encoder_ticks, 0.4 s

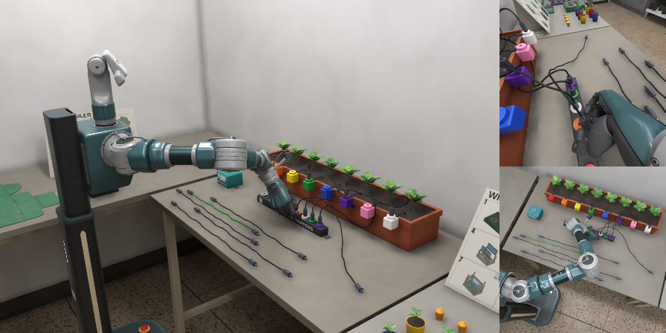R joints 98 52 -120 95 -121 85 7, 594 -360 45, 60 -11 -79, -50 -83 -26, 17, tips 17 24 106, 17 70 108, 6 44 75, -10 41 66, -21 39 60. Torso joints 626. Base. Camera -434 -1627 836, 51 78 -35, 83 -56 -4
3163,2634,686,3131,668,3019,2132,17,17,24,106,17,70,108,6,44,75,-10,41,66,-21,39,60,626,0,0,2048

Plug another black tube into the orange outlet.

3161,2635,685,3132,666,3018,2134,10,18,29,106,18,65,108,7,44,75,-10,41,66,-21,39,60,626,0,0,2048
